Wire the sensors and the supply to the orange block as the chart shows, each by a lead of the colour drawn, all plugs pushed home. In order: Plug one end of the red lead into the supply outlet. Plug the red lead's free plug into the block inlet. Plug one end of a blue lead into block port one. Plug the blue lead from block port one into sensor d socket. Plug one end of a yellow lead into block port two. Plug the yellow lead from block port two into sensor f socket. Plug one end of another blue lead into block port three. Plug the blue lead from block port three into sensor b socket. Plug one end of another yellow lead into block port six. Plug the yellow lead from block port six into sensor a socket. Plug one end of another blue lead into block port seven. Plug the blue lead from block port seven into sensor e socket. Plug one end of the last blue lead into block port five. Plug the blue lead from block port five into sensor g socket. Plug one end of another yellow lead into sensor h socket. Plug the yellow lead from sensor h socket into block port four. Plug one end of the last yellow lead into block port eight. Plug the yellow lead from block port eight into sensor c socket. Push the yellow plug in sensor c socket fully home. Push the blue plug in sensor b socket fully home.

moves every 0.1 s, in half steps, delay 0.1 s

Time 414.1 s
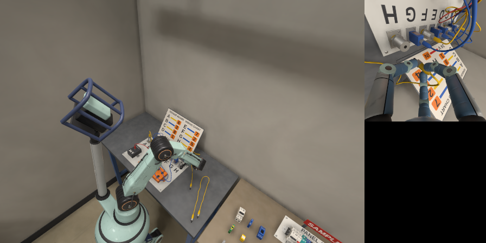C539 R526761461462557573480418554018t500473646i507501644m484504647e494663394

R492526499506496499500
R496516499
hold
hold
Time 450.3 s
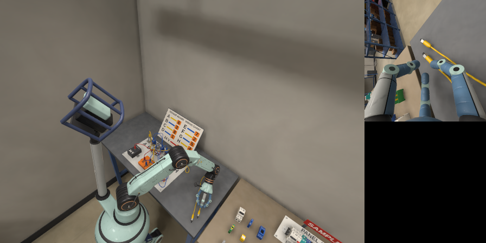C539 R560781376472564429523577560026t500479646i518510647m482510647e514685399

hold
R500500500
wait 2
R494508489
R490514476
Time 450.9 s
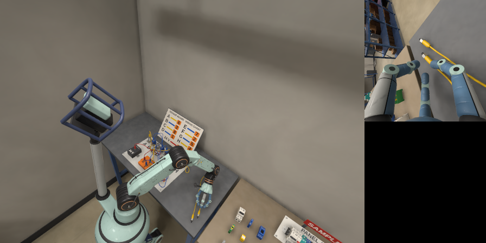C539 R560781376472565429523576560026t500479646i518510647m482510647e514685399

R489516472500498500500
R489516473
R491520482
R496524491
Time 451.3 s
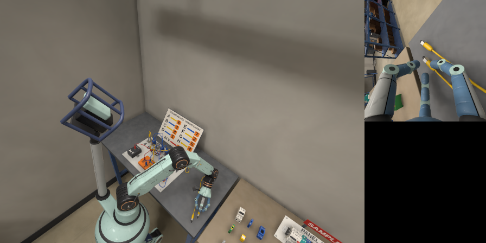C539 R557785370473564428522577560026t500479647i518510647m482510647e514684397

R497522493
R497520493
R499516496
R498512498
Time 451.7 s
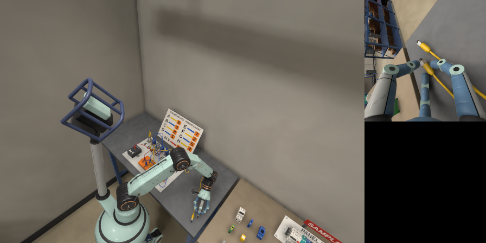C539 R556789369473564428523577560025t500479646i518508646m482508646e516686397

R498510498i501504501m499503501
Rm499505501
R499508496i501507501m499506501
Ri502507501m498507501
Ri502508502m498508502
Rt500499500i493500501m507500501
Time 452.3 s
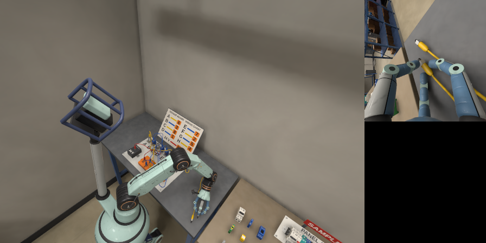C539 R556790369473565429523576561024t500478647i518506645m482506645e516686397

Ri484496496m515496496
Ri485496495
R500504498498500500500i488498495m511498496
Ri489500496
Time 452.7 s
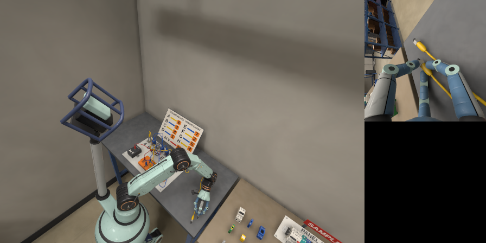C539 R556791369473564429523576560016t500478647i513502645m488503645e516687397

Rm510500497
hold
Ri489501496
hold
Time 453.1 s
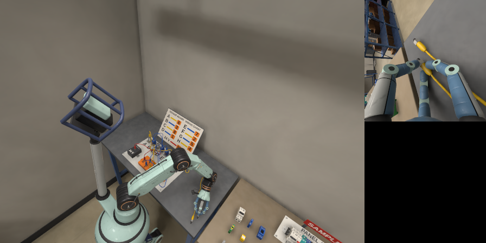C539 R556791369473564428523577560016t500478646i513502645m488503645e516687397

hold
R500492498
R498480498
R498464500
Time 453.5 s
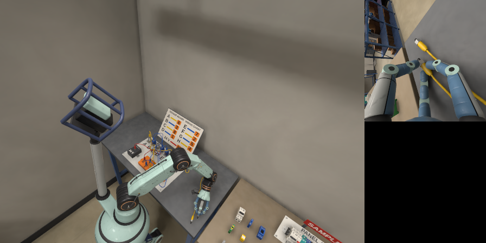C539 R556789369473564428523577560016t500478646i512503645m488504646e515685397

R497448504502500502500
R490426510510498510500
R481410515521496520500
R472404521529492528500
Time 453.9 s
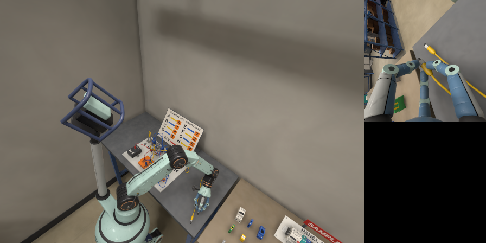C539 R554773371469568433516573567016t500478646i512503645m488504646e508675394

R464408530537490531500
R452420540543488532500
R443434546545488533500
R431452554547488531500
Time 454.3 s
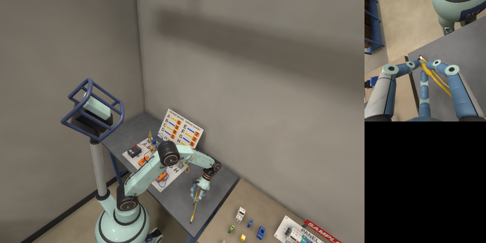C539 R543756379458577452494550586016t500478646i512503645m488504646e497664390

R426470559548486527500
R419480566549486523500
R416490568547488519500
R416496568548488517500
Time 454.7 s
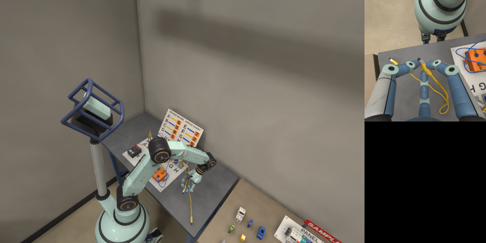C539 R525751394448582475478516596016t500478646i512503645m488504646e486656387

R414500567550488513500
R414502567549488509500
R416504568548488507500
R416508568550488503500
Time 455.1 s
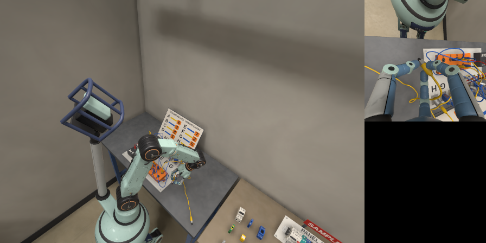C539 R506751409443582499467479592016t500478646i512503645m488504646e474651385

R419514564551488499500
R424524559552488495500
R429538554552490491500
R441550546549492487500
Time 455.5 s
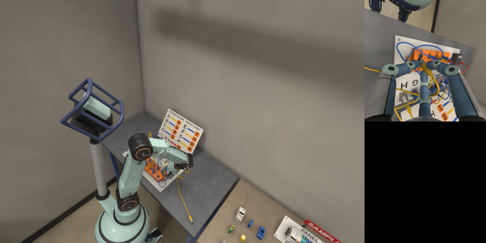C539 R490757423445580525458448574016t500478646i512503645m487504646e465648383

R453558534546492484500
R467556522535494484500
R481548513523498488500
R491538506
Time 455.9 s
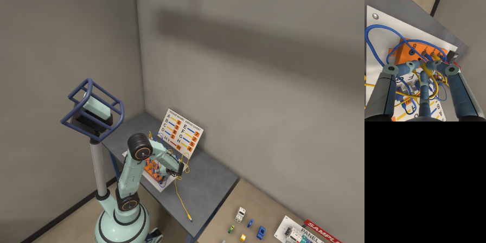C539 R482768429451576543449435556016t500478646i512503645m487504646e467648384

R496528501
R498514500
hold
hold
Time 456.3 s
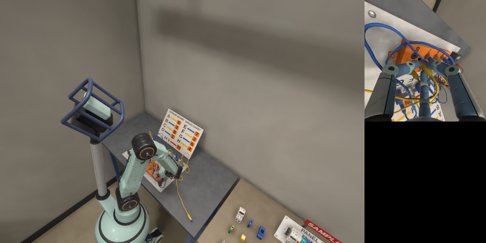C539 R482772429452576543448435556016t500478646i512503645m487504646e470650385

hold
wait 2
R501506494505500493500
R502512488508500487500
R502512490506500491500
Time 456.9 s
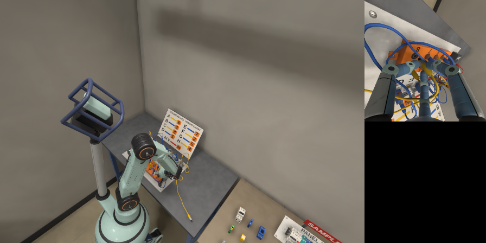C539 R482773429454576545446436554016t500478646i512503645m487504646e470649385

R500510498
R502510502
R499508504
R499506506
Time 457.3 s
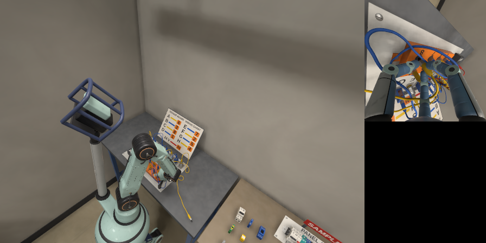C539 R482775428456577547444436553016t500478646i512503645m487504646e471650385

R499504504
R500504502
R500504500
hold
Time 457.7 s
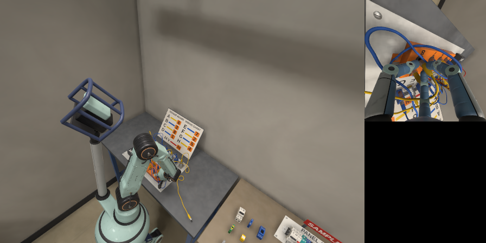C539 R482776429456577547444436553016t500478646i512504645m487505646e472650386

hold
hold
R500502500
hold
hold
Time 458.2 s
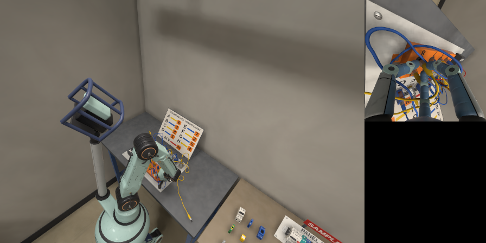C539 R482776429456577547445436553016t500478646i512504645m487505646e472650386

hold
R500504500
R500508498
R500510498
R500510500
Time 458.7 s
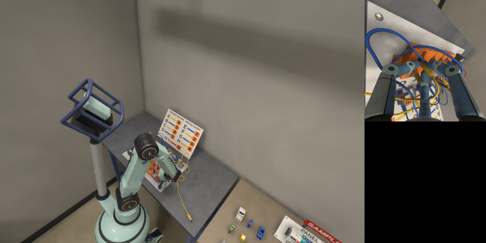C539 R482777428456577547444436553017t500478646i512505645m487506646e473651386

hold
R500506500
hold
hold
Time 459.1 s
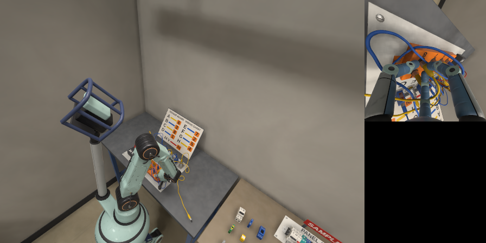C539 R482777428456577547445436553017t500478646i512506646m487507647e474651387

hold
hold
R498502502498500498500t500499500i510507501m491506500
R498498502495498495500i512508501m490507500
R497496504484494485500i513508501m490507500
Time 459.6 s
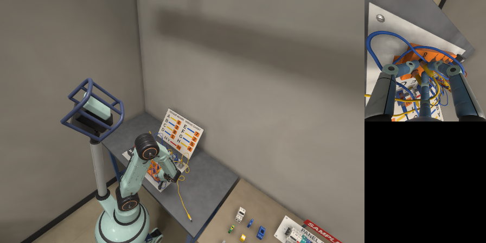C539 R482777428457578545443438554026t500477647i517510646m482510646e472651386

R495494503473490473500i505503501m495503500
R493494505465486461500i499500500m498501500
R493496507459484456500i497498500
R492496511459486456500m500500501
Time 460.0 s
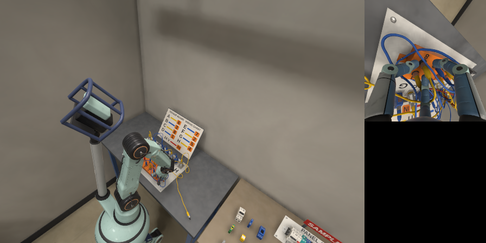C539 R481777428477595520425470559033t500477647i521513646m478512646e458646382

R492498513465488459500m501500501
R494500511477492471500
R495500507487494483500m502501500
R498500502493498493500m501501500
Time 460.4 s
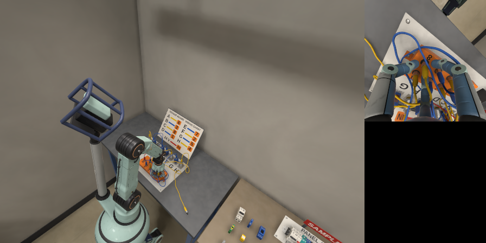C539 R480777430499600501417498556031t500477647i520511646m479511647e456646382

hold
hold
Rm500501500
hold
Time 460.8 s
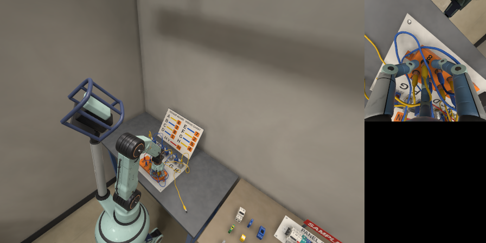C539 R480777430500600500417500556030t500477647i520511646m480512647e456646382

hold
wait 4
R502500500t500505500i496498500m504498500
R504498501m504497500
Rt500505500i496498500m504497500
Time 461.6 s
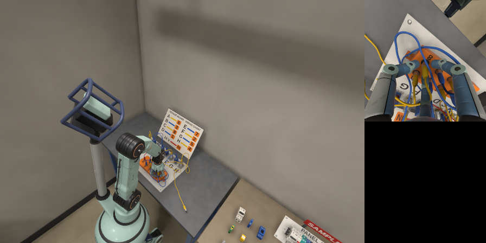C539 R481776430500600500417500557026t500479647i519511647m482511647e456646382

Rt500505500i496498500m505497500
R500502500t500505500i496498500m505498500
Rt500505500i496498500m501500500
R500502500t500505500i495497500
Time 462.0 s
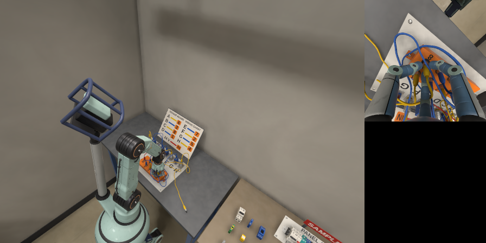C539 R481776430500600500417500556016t500486647i515508647m485508647e456646382

R500504500t500505500i495497500
R500506500t500505500i494497499
R500508500t500505500i494497499
R502510498t500500499i493496499
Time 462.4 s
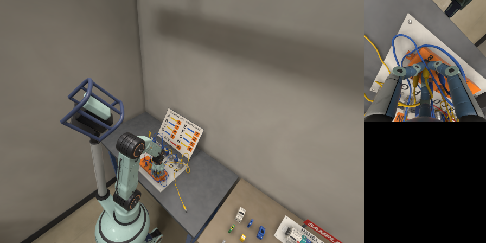C539 R481777430500600500417500556012t500490647i512507648m484509647e456646383

R502510498t500508496i489494494m511494495
R502512502t500521488i474485481m527485483
R501512506t500531478i463479464m538479468
R497512506t500533475i461477460m540478463
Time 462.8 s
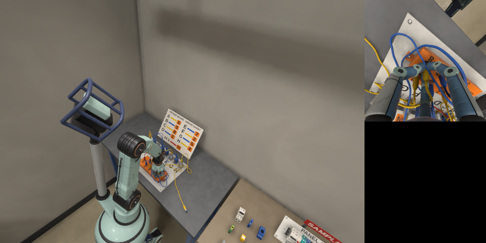C539 R481779430500600500417500556008t500492646i510506647m486507646e457646384

R495514503m539478464
R496514499i461478461
R496514497t500531476
R500516498
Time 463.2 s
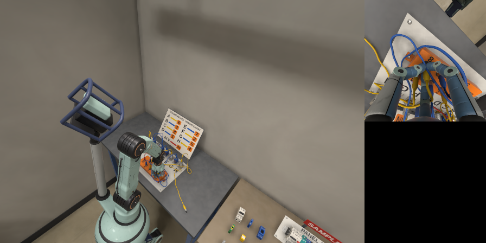C539 R481779430500600501417500556007t500493645i510505646m485507646e457646384

R504516501
R503516505
R501516506
R499516506
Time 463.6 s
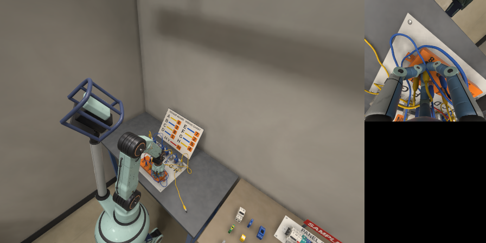C539 R481779430500600500417500556006t500493645i510505646m485506646e457646384

R497516504
R498514502
R500512502
R499512504
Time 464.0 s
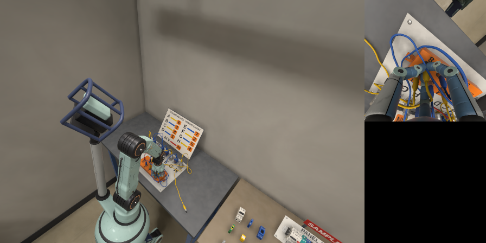C539 R481779430500600500417500556006t500493645i509505646m485506646e457646384

hold
hold
hold
R499508504t500527480i466482468m537481469
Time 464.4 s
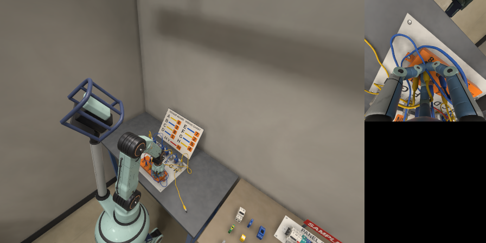C539 R481779430500600500417500556005t500494645i509504646m485506646e457646384

R499504504t500510492i482491486m522490486
R499502504t500489500i504504498m501502498
R500500502t500482502i512509501m493506501
R500498500t500481502i513510501m492508501
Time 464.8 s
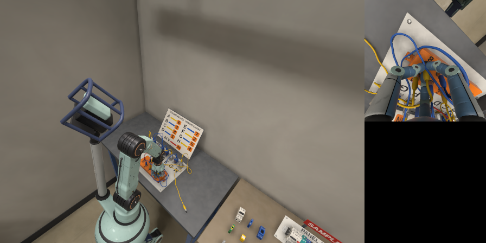C539 R481779430500600500417500556016t500485645i514506645m484508645e457646384

R500496500t500488502i512510502m491507501
R500496500t500497500i507505501m493505500
R500496502t500501500m495504500
Ri501500501m497503501
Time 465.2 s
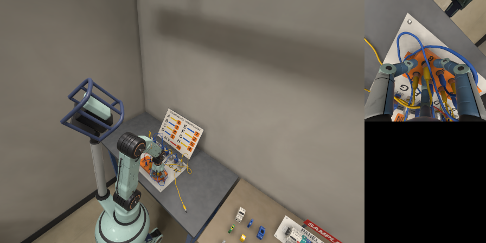C539 R481778430500600500417500557038t500474646i524515646m476514646e456646383

hold
Ri499499500m499501501
R500500500i499498500m500500501
Ri498498500m501500500
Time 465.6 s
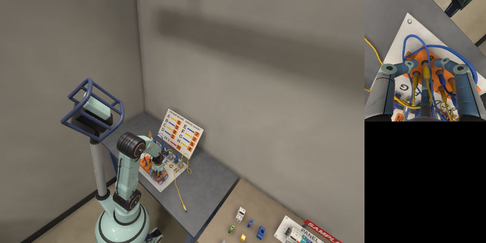C539 R481778430500600500417500556039t500475647i524515647m476515647e456646383

Rm501499500
Rm501499499
Ri499499499
Rm501500499
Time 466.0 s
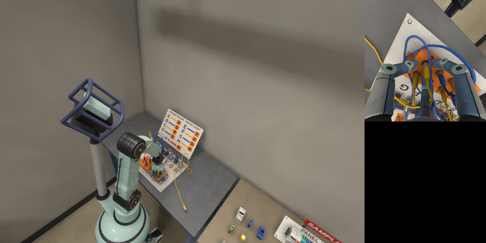C539 R481778430500600500417500556035t500475647i522513647m478513646e456646383

Rm501500500
hold
hold
hold
R499494504t500505500i496498500m504498500
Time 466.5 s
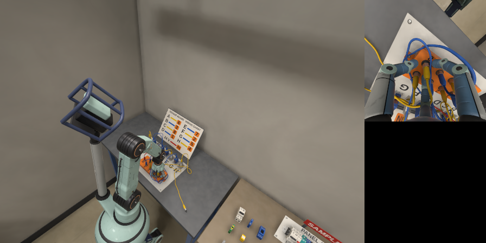C539 R481778430500600500417500556034t500475647i521512646m479512646e456646383

R497490508
R497494508t500505500m504498500
R499498504t500505500i496498500m504498500
Rt500505500i496498500m503498500
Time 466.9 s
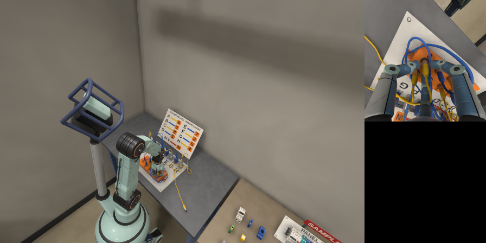C539 R480776431500600500417500556022t500481647i517510646m484509646e456646382

Rt500505500m503498500
Rt500505500i496498500m503498500
Rt500505500i496498500m504499500
R500502500t500505500i496498500m504499500
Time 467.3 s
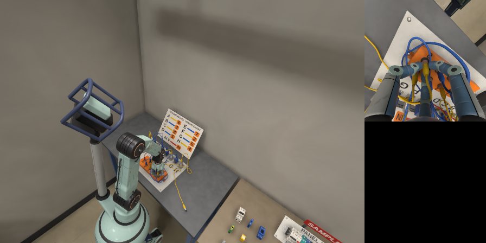C539 R480776431500600500417500556013t500487647i514508647m488506646e456646382

Rt500500499i496497500m499501500
R500504500t500502499i498499499m501500500
R498504498502500500500t500514493i483490489m517490490
R501504494511500504500t500524486i472483478m528484479
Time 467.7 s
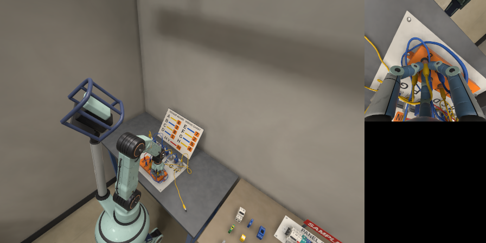C539 R480777431500600501418499557010t500488646i512508647m489506646e456646382

R504504491523500506500t500525485i470482476m529483477
R501504492518500503500t500525484i469481474m530483475
R503508496t500527482i467479470m533481471
R504510501t500529479i464477466m535479467
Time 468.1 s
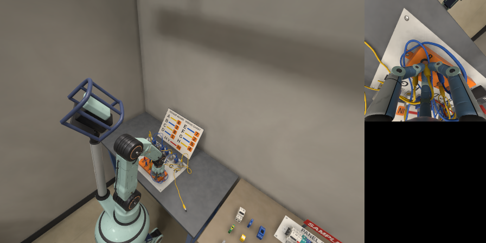C539 R481777430497599512418490556007t500491645i511509646m490507646e455645379

R504514501t500530478i463476463m536478464
R504516503t500529478
R501518504
R499518506
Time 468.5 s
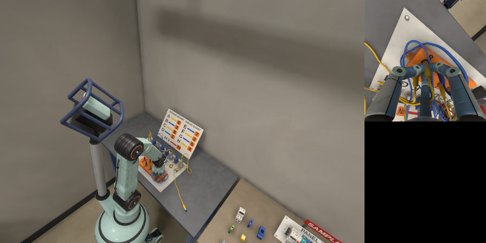C539 R481778430496599512418490556007t500492644i510510646m490506645e455645380

R495518503
R496516499
R498516498
R500516498
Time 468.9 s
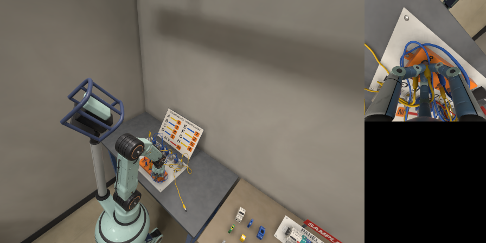C539 R481779430497599512418490556006t500494643i508512646m488500645e456646381

R504514501
R501514504
R502512511t500524482i470471467m535490469
R502512513t500523483m535491470
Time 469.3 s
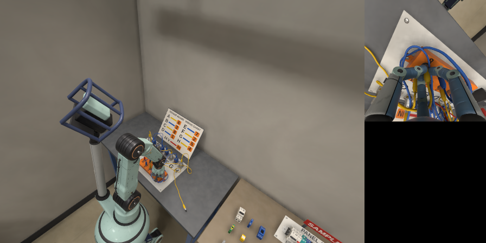C539 R481780429496599512417490556004t500496642i502514643m490494642e456646381

R500512510i473471469
R500508510
R502506511
R502506511
hold
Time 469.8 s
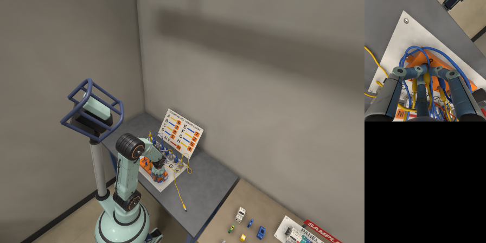C539 R480780429496599511417490556004t500496642i502514643m490494642e456646381

hold
R502504511t500520486i474476473m531490474
R502502511t500505496i487484488m517497489
R502500511t500486503i507497500m496509501
Rt500480504i517503503m486515504
R503500507i519504503m485518504
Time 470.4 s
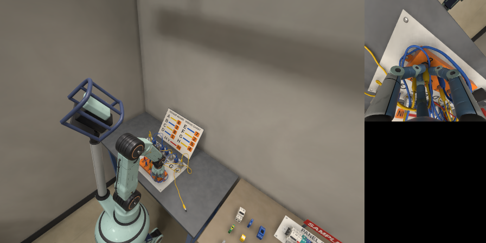C539 R480779430497599512418491556010t500490643i505514643m487494642e456646381

R500498502498500500500i520499503m485517504
R498494502486500497500i509497501m492517502
R499494504477500494500i503497501m496514502
R501496506483500493500i499499500
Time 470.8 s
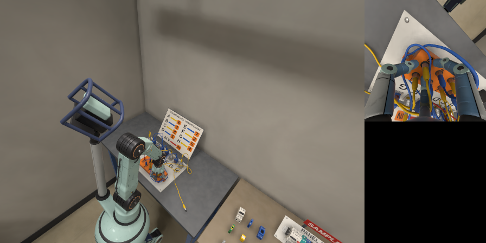C539 R481779430499600503418497556038t500476646i524513646m475516647e457646383

R501498504i498499500m499506500
Ri498500500m499503500
Rm500501500
Rm500499500
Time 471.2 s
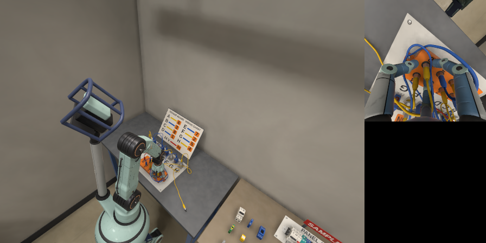C539 R481779430500600500418500557037t500475646i522512647m476519647e457646384

Rm500498500
Rm500498500
Rm500498500
Rm500498500
Rm500498500
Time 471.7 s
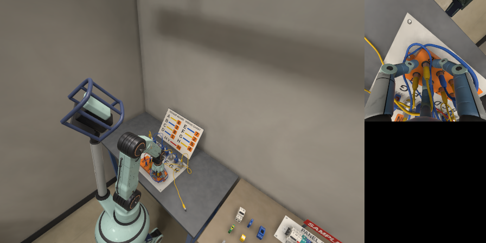C539 R481779430500600500418500557034t500475646i522512647m478513647e457646384

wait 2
R498496502t500501500i498499500m502499500
R498492502t500504500i496497500m505498500
R500492500i495497500m505498500
Rt500504500i495497500m505498500
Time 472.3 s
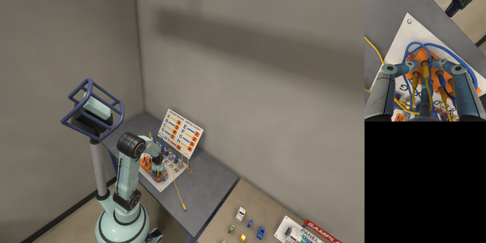C539 R480778430500600500418500557028t500478646i519511647m481510647e456646383

R500500502t500504500i495498500m505498500
R500502502t500504501i495498500m505497500
Rt500504501i495497500m500501500
R500502500t500505500i495497499
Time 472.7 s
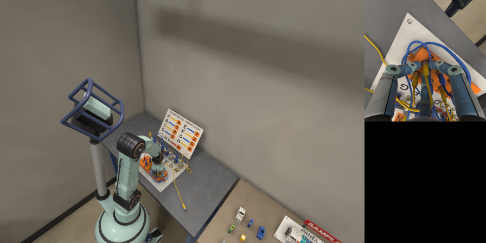C539 R481778430500600500418500557017t500483647i514508647m486508647e456646383

Rt500506500i495497500
R500502500t500506500i495497500m499501500
R500504500t500505500i495496500
R502506500t500502500i498498499m501499500
